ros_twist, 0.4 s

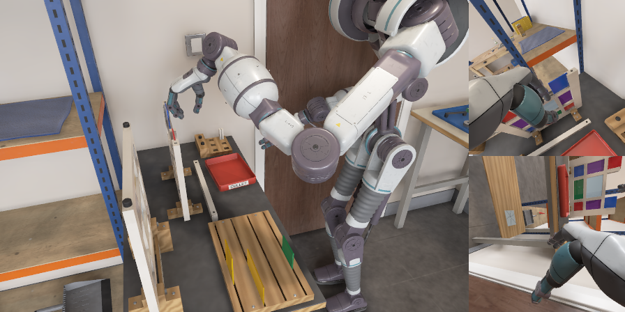R 300 -269 -19, 37 -63 -69, 86 52 -1, 119, tips 21 -14 152, 30 130 154, 6 130 154. L 675 8 288, 1 -16 -99, -100 -3 0, 33, tips 31 -31 154, 30 -84 155, 6 -84 155. Base. Camera 643 1110 774, -9 -85 -53, -99 13 -4

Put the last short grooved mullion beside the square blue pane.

right_twist: {linear: {x: 0.000, y: 0.000, z: 0.000}, angular: {x: 0.00, y: 0.00, z: 0.00}}
right_gripper: {position: 0.119}
right_thumb: {thumb_x: 0.000, thumb_y: 0.000, thumb_z: 0.000}
right_index: {index_x: 0.000, index_y: 0.000, index_z: 0.000}
right_middle: {middle_x: 0.000, middle_y: 0.000, middle_z: 0.000}
left_twist: {linear: {x: -0.090, y: -0.201, z: -0.102}, angular: {x: -0.19, y: 0.00, z: 0.11}}
left_gripper: {position: 0.033}
left_thumb: {thumb_x: 0.000, thumb_y: 0.000, thumb_z: 0.000}
left_index: {index_x: 0.000, index_y: 0.000, index_z: 0.000}
left_middle: {middle_x: 0.000, middle_y: 0.000, middle_z: 0.000}
cmd_vel: {linear: {x: 0.000, y: 0.000}, angular: {z: 0.000}}
